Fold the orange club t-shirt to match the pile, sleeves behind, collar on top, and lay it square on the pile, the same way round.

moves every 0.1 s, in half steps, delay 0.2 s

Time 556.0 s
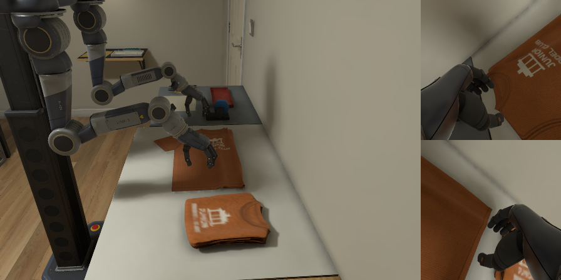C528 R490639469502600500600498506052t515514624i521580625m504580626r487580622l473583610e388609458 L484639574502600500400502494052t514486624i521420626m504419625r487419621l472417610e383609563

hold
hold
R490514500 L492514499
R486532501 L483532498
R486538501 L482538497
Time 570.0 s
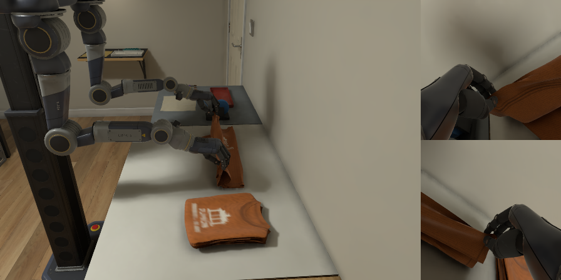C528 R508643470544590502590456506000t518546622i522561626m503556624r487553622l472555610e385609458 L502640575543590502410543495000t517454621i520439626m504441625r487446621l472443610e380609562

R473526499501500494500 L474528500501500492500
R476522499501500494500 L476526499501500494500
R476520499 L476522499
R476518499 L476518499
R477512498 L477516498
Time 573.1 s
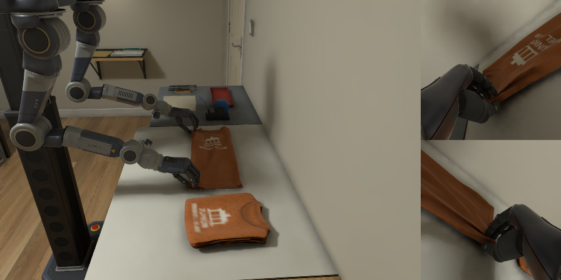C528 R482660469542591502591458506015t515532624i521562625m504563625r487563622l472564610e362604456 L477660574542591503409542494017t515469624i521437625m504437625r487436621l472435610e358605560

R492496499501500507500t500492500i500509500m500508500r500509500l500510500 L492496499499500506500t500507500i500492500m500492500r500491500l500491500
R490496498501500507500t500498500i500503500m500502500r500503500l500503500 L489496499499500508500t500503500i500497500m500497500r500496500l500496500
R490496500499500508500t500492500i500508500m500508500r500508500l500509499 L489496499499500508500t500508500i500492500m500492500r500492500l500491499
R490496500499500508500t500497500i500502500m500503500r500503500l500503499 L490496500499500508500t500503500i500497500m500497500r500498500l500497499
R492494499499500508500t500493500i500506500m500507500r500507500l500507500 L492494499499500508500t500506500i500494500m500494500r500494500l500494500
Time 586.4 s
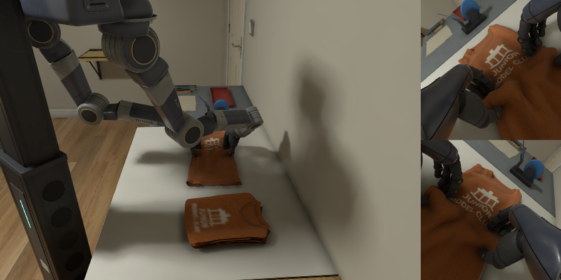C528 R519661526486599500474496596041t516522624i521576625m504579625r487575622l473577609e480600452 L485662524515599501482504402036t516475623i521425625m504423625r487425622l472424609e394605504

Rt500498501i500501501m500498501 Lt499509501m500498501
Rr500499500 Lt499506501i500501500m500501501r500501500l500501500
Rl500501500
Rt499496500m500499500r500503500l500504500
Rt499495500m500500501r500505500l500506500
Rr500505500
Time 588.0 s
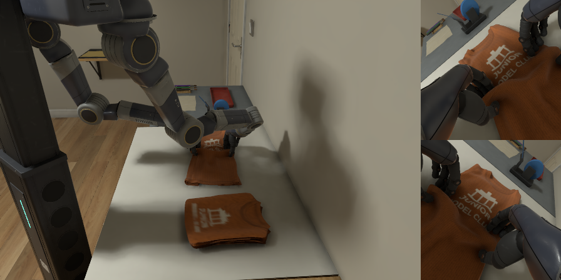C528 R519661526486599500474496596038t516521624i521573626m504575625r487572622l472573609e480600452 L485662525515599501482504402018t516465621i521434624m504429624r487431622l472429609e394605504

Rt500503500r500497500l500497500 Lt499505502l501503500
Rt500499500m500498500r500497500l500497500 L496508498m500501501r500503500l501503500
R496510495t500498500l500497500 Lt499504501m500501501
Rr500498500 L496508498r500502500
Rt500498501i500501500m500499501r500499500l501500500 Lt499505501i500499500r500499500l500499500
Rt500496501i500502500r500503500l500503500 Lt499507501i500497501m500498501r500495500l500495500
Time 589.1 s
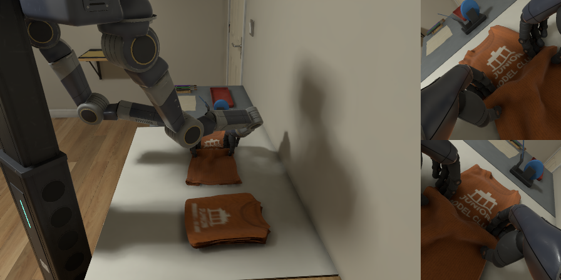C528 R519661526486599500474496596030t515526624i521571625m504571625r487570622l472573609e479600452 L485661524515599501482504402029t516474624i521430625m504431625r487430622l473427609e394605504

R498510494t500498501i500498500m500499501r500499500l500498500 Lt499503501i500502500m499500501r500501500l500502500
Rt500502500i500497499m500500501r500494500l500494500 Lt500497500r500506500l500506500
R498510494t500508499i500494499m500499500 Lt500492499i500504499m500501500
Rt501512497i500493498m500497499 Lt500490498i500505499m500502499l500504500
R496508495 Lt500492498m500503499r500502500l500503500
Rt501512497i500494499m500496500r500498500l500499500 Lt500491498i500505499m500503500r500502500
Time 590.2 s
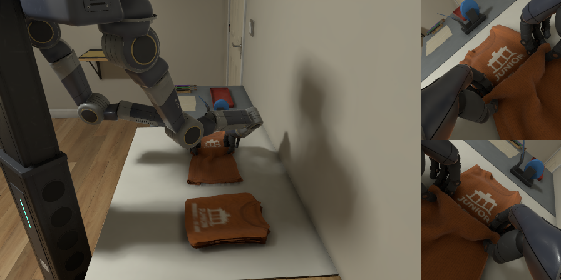C528 R519662526486599500474496596007t516541621i521561624m504565623r487563622l472566609e479600452 L485662525515599501482504402007t516459621i521438624m504436623r487437621l472435609e394605504

R499510496r500498500 Lt501494498i500505499m500503500r500502500
Rt500509497i499492498m500497500r500498500l500498500 Lt501492498i500506499
Rt501514494i499489497m500495500 L496506498t502484493i500511497m500506499l500501500
Rt501517492i499488496m500495499r500499500 Lt502482492i499512496r500501500
Rt502519491i500486495m500494499r500499500l500499500 Lt502481492i499513496m500506499r500501500l500502500
Rr500499500 Lm501506499r500502500
R498508494t502520491r500498500l500499500 L496508498t502480491i500514496l500502500
Ri499485495m500494499l500499500 Li499515495m501507498r500502500l500502500
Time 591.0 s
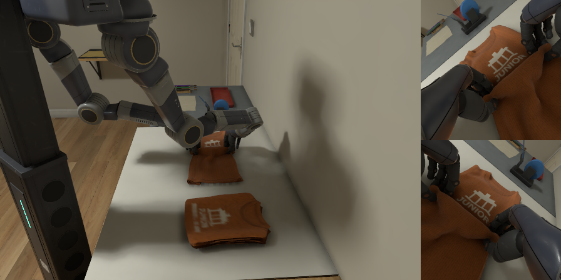C528 R519662526486599501474496596005t517541621i521560624m504562623r488560622l472561609e480600452 L485662524515599501482504402004t516458621i521439625m504439624r487441621l472439609e394605504

Rl500499500 L496506498t502479490m500507498r500502500l500502500
Rr500498500l500499500 Li499516494m500507498
Rt501521490i499484494l500498500 Lm500507498l500501500
Rm500494498 Lr500501500
Ll500501500
L496508498t502478489
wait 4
Lr500501500
hold
R498504494 L496502498
R498498494496500501500 L494496499
R499492496 L494490499498500501500m500508497
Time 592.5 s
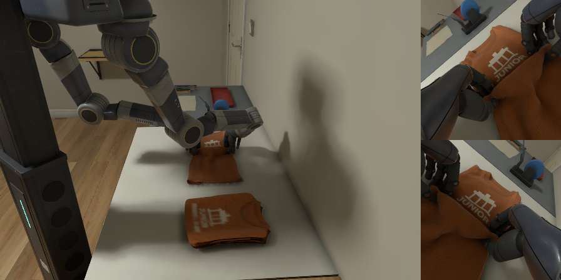C528 R519662526486599500474496596005t517541622i521560625m504561623r487558622l472558609e480600452 L485662524515599501482504402003t516458622i521440625m504441624r487445621l472443609e394605504

R499486498 L496486501
R499482498t501522490r500499500 L497482500
R499480498 L496480498
R499478498i499483494m500494498r500499500 L496478498
R497476500 L497478500
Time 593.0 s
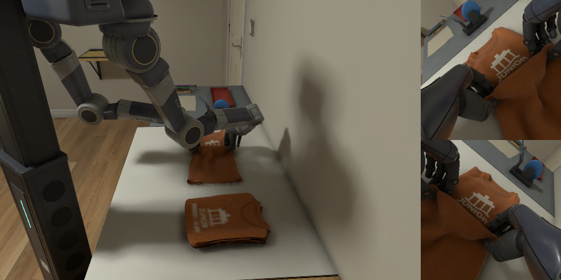C528 R519659526486599499474498597004t517541622i522560625m504560624r487557622l472558609e479600452 L484658524514599501482503402003t516458622i521440625m504441624r487445621l472443609e393605504

R497476500r500499500l500499500 L498476501i499517494
R497474500t501523489i498483494m501493498 L498474501
R499472498r500499500 L499470498t503477489l500501500
R499468498 L497468500r500501500
R500464500t502524488i498482493m500493497r500498500l501499500 L497466500
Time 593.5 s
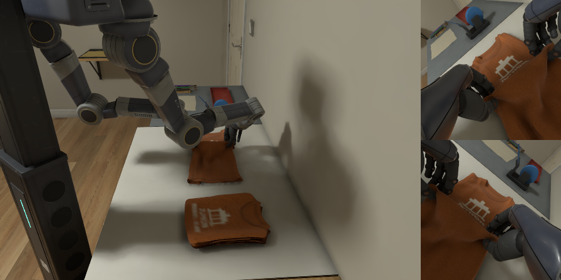C528 R519652526486599499474498597004t517541622i522560625m504560624r487556622l472557609e479600452 L484652524514599501482503402003t516458622i521440625m504442624r487445621l472443609e393605504

R500464500500498500500 L497464500
R498462501 L497462500
R499460498 L497462500
R499460498 L497460500
R500460500 L497460500
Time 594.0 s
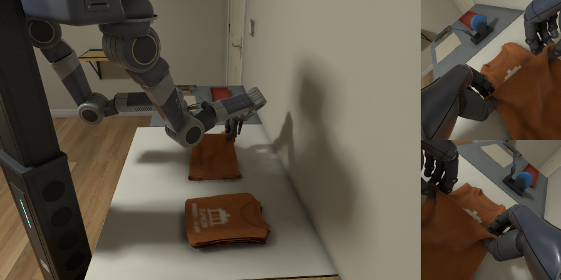C528 R519643526486599499473497596004t516541622i520560625m504559624r487554622l473556609e480600452 L484642525514599501482503402003t516458622i521440625m504442624r487446621l472444609e394605505

R498458501 L499460498
R497458500 L499460498
R497460500 L497460500
R497462500 L497460500
R497462500 L497462500
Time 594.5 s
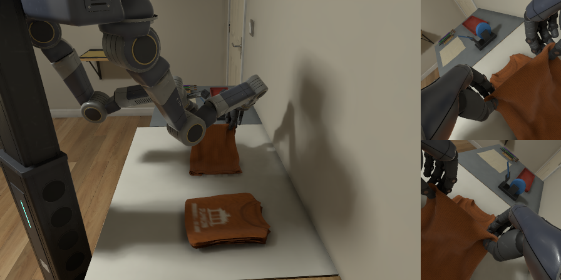C528 R519632526486599498473498596004t516541622i520560625m504559624r487554622l473556609e481599453 L484632525514599501482503402003t516458622i521440625m504442624r487446621l472444609e396604505

R497462500 L497464500
R497464500 L499466498
R497466500 L499466498
R499466498 L497466500
R500468500 L497468500
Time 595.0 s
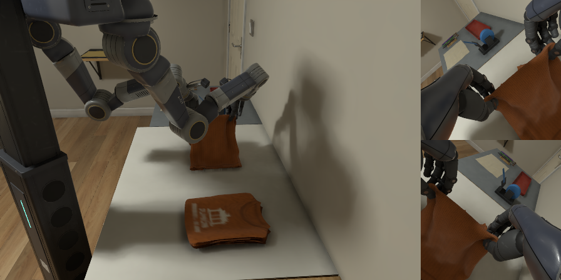C528 R519622526485599498473498596004t516541622i520560625m504559624r487554622l473556609e482597455 L484622525514599501482503402003t516458622i521440625m504442624r487446621l472444609e399602507

R497468500501500502500 L499468498501500502500
R497468500503500500500 L499468498
R499468498 L499468498503500500500
R499468498 L497468500
R497468500503500500500 L497470500
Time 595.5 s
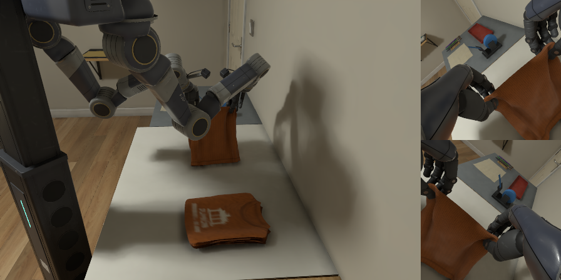C528 R520614526485599500473496596004t516541622i520560625m504559624r487554622l473556609e484596457 L484613525513599501482504402003t516458622i521440625m504442624r487446621l472444609e403600508

R497470500 L497470500502500499500
R497470500 L497470500
R497470500503500500500 L497472500503500500500
R497480500 L497482500
hold
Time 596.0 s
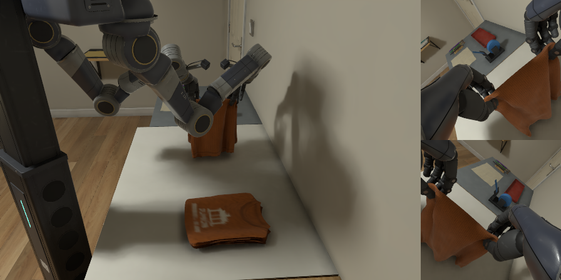C528 R520605526485599501473495596004t516541622i520560625m504559624r487554622l473556609e486594459 L484605525514599503482506402003t516458622i521440625m504441624r487446621l472444609e406598509

Le502496509
L497498500
L497498500
hold
hold
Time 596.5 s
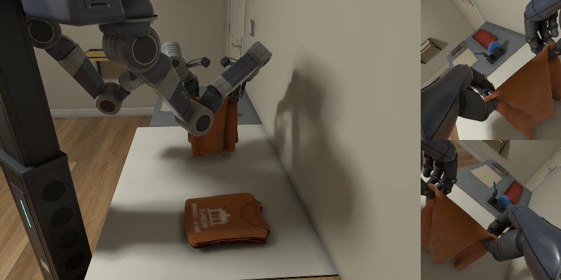C528 R520604526485599502473494596004t516541622i520560625m504559624r487554622l473556609e487593459 L484604525513599504482506402003t516458622i521440625m504441624r487446621l472444609e407597510

R496498498
R494498499
hold
hold
hold
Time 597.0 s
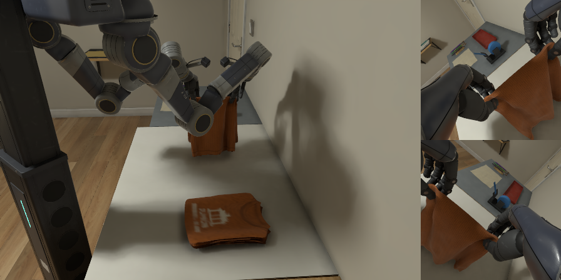C528 R519604526485599502473494596004t516541622i519560625m504559624r487554622l473556609e486593459 L484604525513599504482506402003t516458622i521440625m504441624r487446621l472444609e408597510

hold
hold
hold
hold
hold
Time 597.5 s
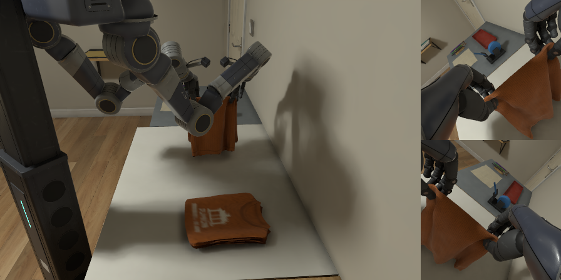C528 R519604526485599502473494596004t516541622i519560625m504559624r487554622l473556609e486593459 L484604525513599504482506402003t516458622i521440625m504441624r487446621l472444609e408597510

hold
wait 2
R497488497502504499500 L497488500502502499500
R499478496503506497500 L496480501503504497500
R498478494502506499500 L497480503502504499500
R498484494502506499500 L497486503502506499500
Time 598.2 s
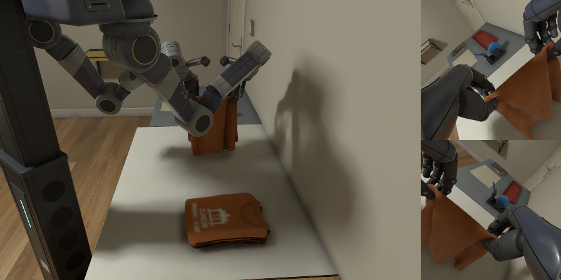C528 R519602526485599503475493597004t516541622i519560625m504559624r487554622l473556609e486593459 L484602525514599504481507402003t516458622i521440625m504441624r487446621l472444609e408597510

R498488494502506499500 L497488503502506499500
R496490495501508502500 L495488504503508500500
R496488495501508502500 L497488505503508500500
R498488494502508499500 L498490504500508500500t502477489m501508497
R498488494502510499500 L499490506500510500500
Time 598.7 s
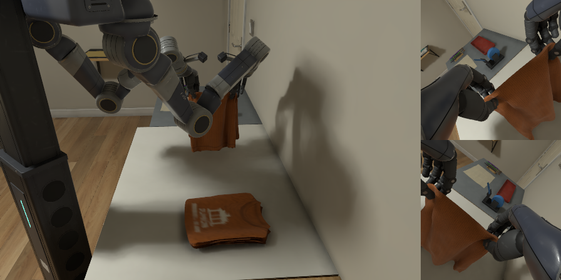C528 R519599525486599506481492598004t516541622i519560625m504559624r487554622l473556609e486594458 L484599526515599506475509404003t516458622i521440625m504441624r487446621l472444609e408596512

R496490493500510500500 L498488507502510499500
R496490493500510500500 L497490505502510499500i499518493l501501500
R498490491502510499500 L498492507500510500500r500501500
R498490491502512499500 L499490506502512499500
R498490491500514500500 L501488507502514499500
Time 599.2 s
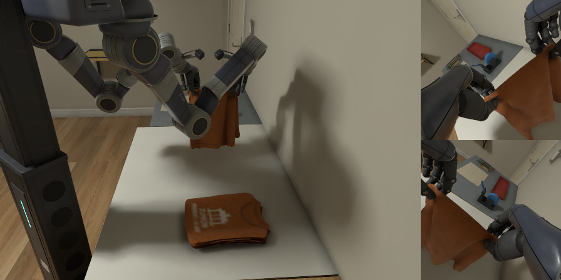C528 R519596523487599508490491599004t516541622i519560625m504559624r487554622l473556609e484595458 L484596528515599505467510406002t517458622i520440625m504442624r487446621l472444609e407596513

R496490493500514500500 L499490508500514500500
R495490491502514499500 L499490508502514499500
R495490491502514499500 L499490508502514499500
R497490490500514500500 L502492509502514499500
R497490490501514502500 L503492510502514499500
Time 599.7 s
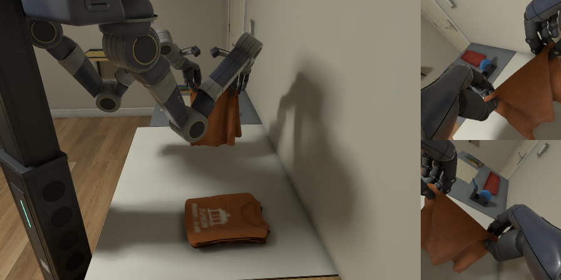C528 R519594521489599510503490599004t516541622i520560625m504559624r487554622l473556609e482597456 L485594530516599504455511412002t517458622i520439625m504442624r487447621l473445609e405597515

R495492491502516499500 L503492510500516500500
R495494491502518499500 L502490512500518500500t502476488
R494492489500518500500 L503490510502518499500
R495492488500518500500 L503492510502518499500
R494492489500518500500 L505494509500520500500
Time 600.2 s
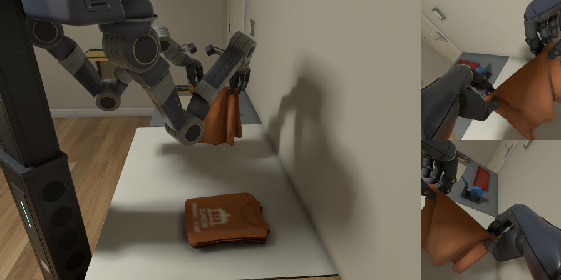C528 R519592519490599513518489598004t515541622i520560625m504559624r487554622l473556609e479599454 L486592533517599502442511419002t517458622i520439625m504442624r487447621l473445609e404596517

R494492489500520500500 L505494512500520500500
R493494488502522499500 L506494511500520500500
R491494489502522499500 L507494512502520499500
R492494491500520500500 L506494511502520499500
R494496492 L502496506499512498500
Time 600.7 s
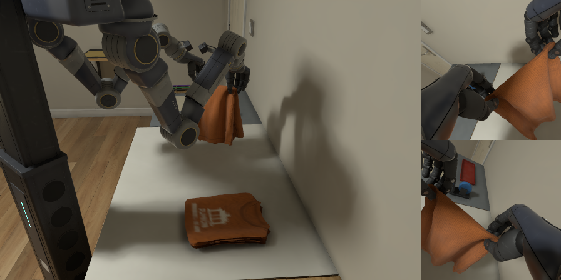C528 R518591516493599516536488592004t515541622i520560625m504559624r487554622l473556609e476601452 L489591536517599499428512432002t518458622i519439625m504443624r487447621l473445609e403596520

L500498503499504498500
L499498498
hold
R499498498500502500500
hold
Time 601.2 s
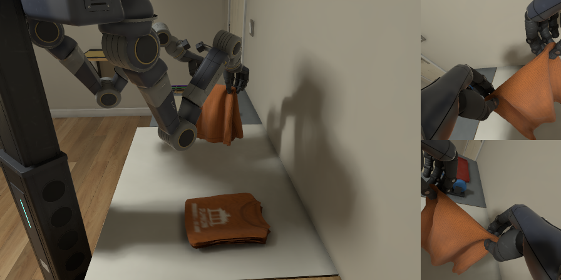C528 R517590515494599516542488590004t514541622i520560625m504560624r487554622l473556609e474602451 L490590537517598498423512438002t518458622i519439625m504443624r487447621l473445609e402595521

R497498500
hold
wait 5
B500500498
B498499491
B495498480
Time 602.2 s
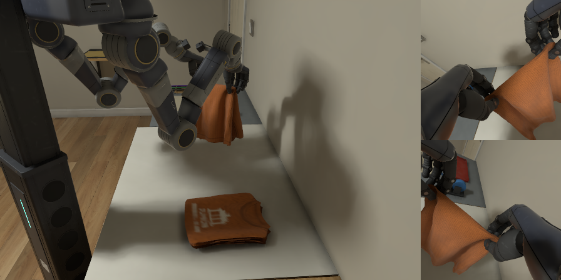C528 R518590515494599516543488589004t514541622i520560625m504560624r487554622l473556609e474602451 L490590537517598498423512437002t518458622i519439625m504443624r487447621l473445609e402595521

B492498468
B489497458
B487496448
B485496440
B483496433
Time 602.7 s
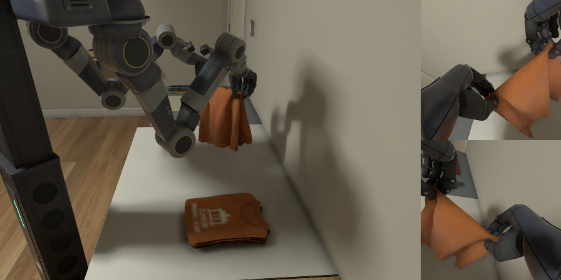C528 R523590498496599516553488584004t514541622i520560625m504560624r487554622l473556609e473602442 L498590523517598496417512446002t518458622i519439625m504443624r487447621l473445609e408595518

B481495428
B481495425
Rm501492497 B481495423
Rt505524489 B480495422
B480495423
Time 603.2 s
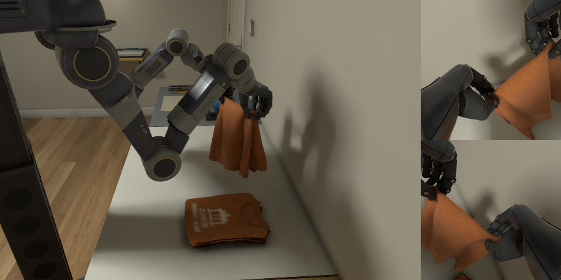C528 R529590454500599517573488567004t513541622i520560625m504560624r487554622l473556609e466602414 L511590485515598492405512470001t519457622i519439625m504443624r487447621l473445609e423595504

Rl500499500 B482495427
R496498501499500498500i500482493 B483495432
Rt506525488 B484496438
B486497445
Ri500482493r500499499 B489497455
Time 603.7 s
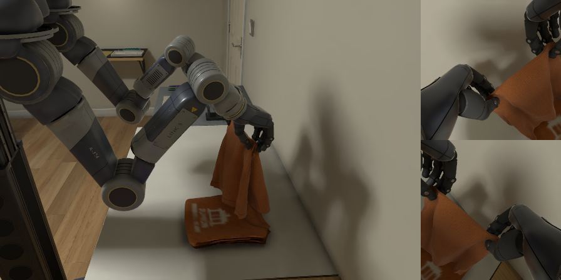C528 R522590409505599516589488545004t512541622i520559625m504561625r487554622l473555609e451602387 L514590443512599488401512498001t520457622i519439625m504443624r487447621l473445609e434595486

R498498504 B492497465
B494498476
Ri499482493m500490496 B497499487
hold
hold
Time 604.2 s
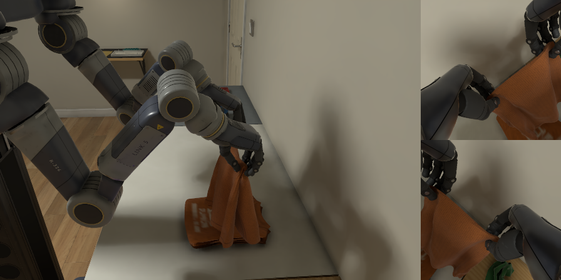C528 R515590388507599515594488532004t512541622i521559626m504561625r487554621l473555609e439602375 L511590423511599487401512511001t520457622i519439625m504444624r487447621l473445609e438595475

Rr500499500l500499500
hold
hold
hold
hold
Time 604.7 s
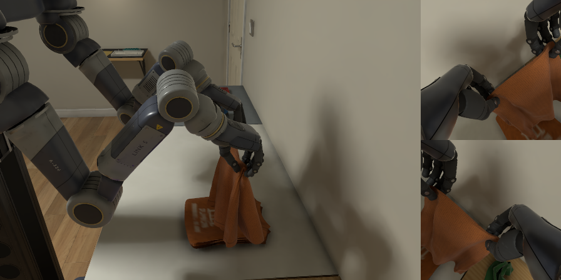C528 R515590388507599515594488532004t512541622i520559626m504561625r487554622l473555609e439602374 L511590423511598486401512512001t520457622i519439625m504444624r487447621l473445609e439595475

hold
hold
hold
hold
hold
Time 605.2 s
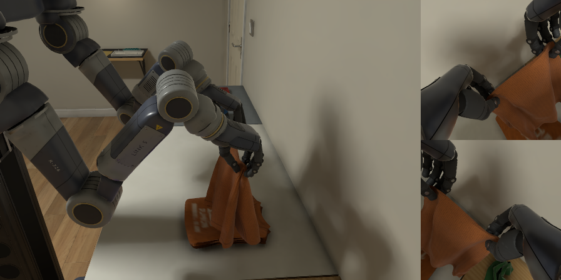C528 R515590388507599515594488532004t512541622i520559626m504561625r487554622l473554609e439602374 L511590423511598486401512512001t520457622i519439625m504444624r487447621l473445609e439595475

hold
hold
hold
hold
hold
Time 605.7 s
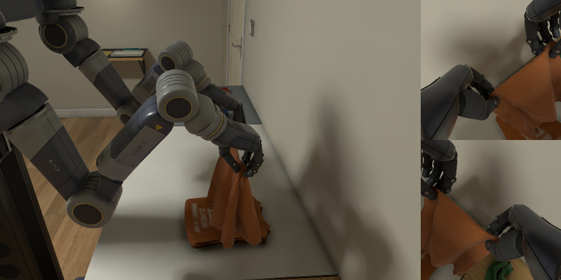C528 R515590388507599515594488532004t512541622i520559626m504561625r487554622l473554609e439602374 L511590423511598486401512512001t520457622i519439625m504444624r487447621l473445609e439595475

hold
hold
hold
Lm500506498
hold
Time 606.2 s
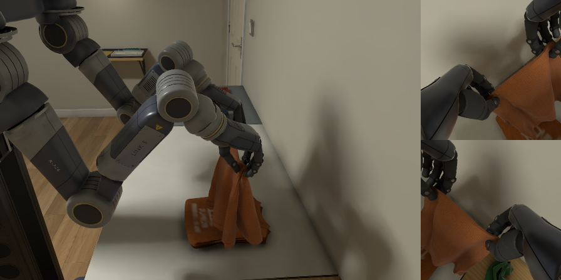C528 R515590388507599515594488532004t512541622i520559626m504561625r487554622l473554609e439602374 L511590423511598486401512512001t520457622i519439625m504444624r487447621l473445609e439595475

hold
Li501519493m501506497
Ll500501500
hold
hold
Lr500501500
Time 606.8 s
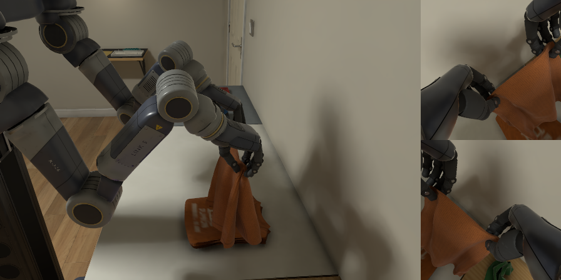C528 R515590388507599515594488532004t511541622i520559626m504561625r487554622l473554609e439602374 L511590423511598486401512512001t521457622i522440626m504444624r487447621l473445609e439595475

R498498501 L498498501
R512498511 L512498511
R533498525502498499500 L532498523
R544498531 L542500533
R545500533 L544500534
R542500533500500500500 L541498531500498500500
